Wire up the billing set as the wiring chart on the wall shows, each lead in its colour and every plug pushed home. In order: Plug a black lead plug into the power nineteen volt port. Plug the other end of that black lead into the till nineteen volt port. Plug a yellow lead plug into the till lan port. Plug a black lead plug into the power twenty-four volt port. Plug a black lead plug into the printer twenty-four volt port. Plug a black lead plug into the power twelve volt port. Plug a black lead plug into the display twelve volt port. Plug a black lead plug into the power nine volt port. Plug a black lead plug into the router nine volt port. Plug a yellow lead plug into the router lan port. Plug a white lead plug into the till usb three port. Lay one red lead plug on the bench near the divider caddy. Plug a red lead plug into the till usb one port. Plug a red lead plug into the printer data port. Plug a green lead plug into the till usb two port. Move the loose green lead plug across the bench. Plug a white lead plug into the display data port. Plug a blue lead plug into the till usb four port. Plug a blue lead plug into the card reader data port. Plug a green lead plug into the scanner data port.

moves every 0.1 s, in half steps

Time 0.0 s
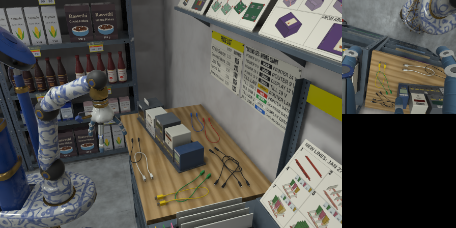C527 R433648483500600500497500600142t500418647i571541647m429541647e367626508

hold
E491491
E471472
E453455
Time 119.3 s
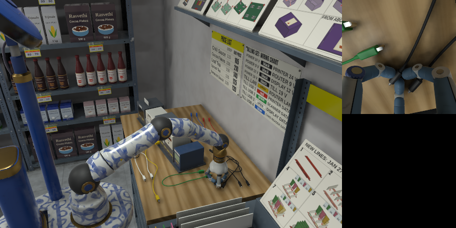C527 R555735509500600500583500444012t500484632i511508631m490507630e489634479

hold
hold
R500488500
R500474500t500508496i494492495m504495498
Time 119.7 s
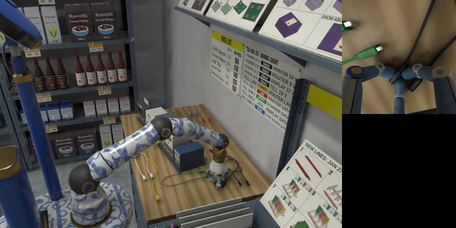C527 R555734509500600500583500444012t500484632i512507631m490507631e489634479

R498458499500496500500t500507496i495493496m503496498
R497452496500492500500
R495460496500484500500t500507495
R493472492500474500500
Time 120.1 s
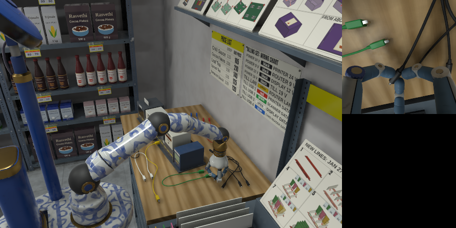C527 R555725509500600500586500449011t500484632i511507631m490507631e487628478

R493482492500468500500
R491490491500466500500t500508495i495492495m503495497
R490494489499464502500t500509494i494492494
R490492489499464502500
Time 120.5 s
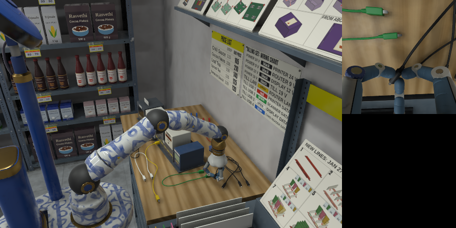C527 R553722507500600500596500473011t500484632i511507631m490507631e486624475

R492492489500464500500
R491494491500464500500m503494497
R491494491500462500500
R490494489499462502500
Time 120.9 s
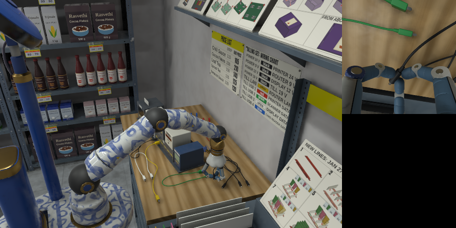C527 R551721505500600500600500502011t500484632i511507631m490506631e485621472

R490492489499464502500
R491492491500464500500
R491492491500464500500
R490494489500464500500
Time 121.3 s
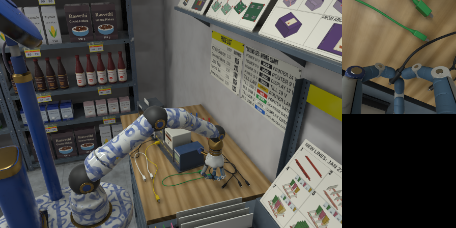C527 R549719502500600500596500530011t500484632i511507631m490506631e485618469

R492494489500464500500i495491494m502494497
R492494489499464502500
R489494490499462502500
R489494490500462500500
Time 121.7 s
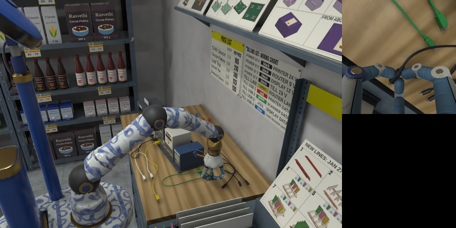C527 R546718500500600499583500555011t500484632i511507631m490506631e484615466

R491492491502464501500
R492494489500464500500
R492496489500464500500
R490498489500462500500i496491495m501494498
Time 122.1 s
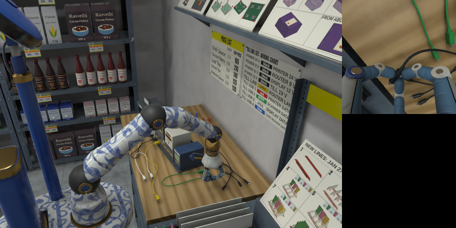C527 R545717499500600500567500574011t500484632i511507631m490506631e484613463

R489500490499462502500
R490502489499464502500
R491504491500464500500
R492506489500464500500
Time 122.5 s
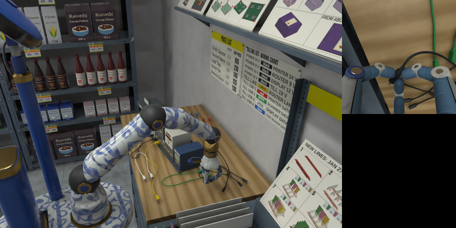C527 R543717496500600500544500590011t500484632i511507631m490506631e483611460

R492506489500464500500
R490508489500464500500e506498478
R489508490500462500500
R491508491500462500500
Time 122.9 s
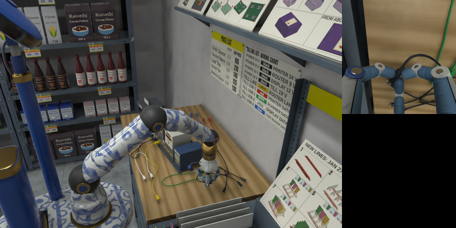C527 R540719494500600500513500599011t500484632i511507631m490506631e484611456

R491506491500464500500
R490506489500464500500
R492508489500464500500
R492508489499464502500
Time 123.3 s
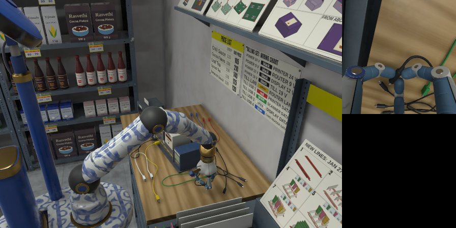C527 R538721492501600500485500599011t500484632i511507631m490506631e485611452

R491508491499462502500
R492506489500464500500
R490506489500464500500
R489508490500464500500i496492495m500494498
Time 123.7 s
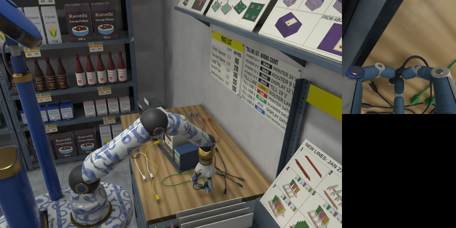C527 R536722490500600500461500592011t500484632i511507631m490506631e485611449

R491508491500464500500
R491508491500464500500
R492508489500464500500
R493508492500464500500
